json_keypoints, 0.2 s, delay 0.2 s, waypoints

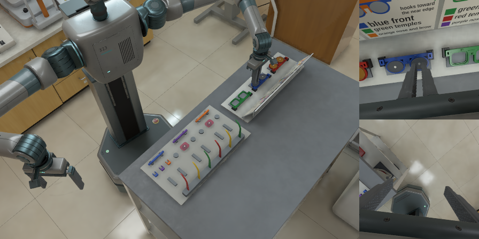R 503 -468 266, 0 0 -100, -64 -77 0, 128. L 447 563 44, 0 0 -100, 17 -99 0, 12. Base. Camera 1179 -359 1316, -50 30 -81, 59 80 -7
{"right": {"points": [502.7, -468.1, 386.5, 550.2, -410.9, 266.7, 455.0, -524.2, 266.2]}, "left": {"points": [447.2, 563.5, 163.6, 449.7, 547.3, 43.7, 444.3, 578.6, 43.6]}, "base": [0.0, 0.0, 0.000]}

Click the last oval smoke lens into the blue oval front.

{"right": {"points": [502.5, -468.7, 386.3, 550.1, -411.3, 266.6, 454.9, -524.6, 266.0]}, "left": {"points": [452.6, 562.1, 160.3, 455.5, 547.0, 40.2, 450.3, 578.3, 40.4]}}
